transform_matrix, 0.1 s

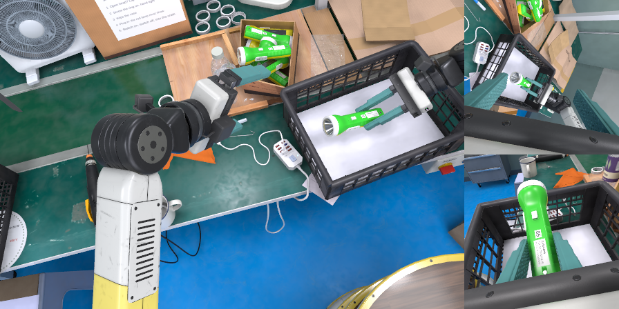R 654 -2 143, -4 85 -52, 99 9 7, 38. L 598 298 443, 49 -62 -62, 27 -56 78, 108. Camera 234 335 976, 45 2 -89, -22 -97 -13
right matrix: -0.109 0.993 -0.039 0.654 0.513 0.089 0.854 -0.002 0.851 0.073 -0.520 0.143; gripper: 0.038
left matrix: 0.829 0.274 0.488 0.598 0.549 -0.564 -0.617 0.298 0.106 0.779 -0.618 0.443; gripper: 0.108

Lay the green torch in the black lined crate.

right matrix: -0.086 0.994 -0.066 0.655 0.633 0.106 0.767 -0.015 0.769 0.024 -0.639 0.107; gripper: 0.028
left matrix: 0.811 0.297 0.504 0.596 0.578 -0.535 -0.616 0.306 0.087 0.791 -0.606 0.443
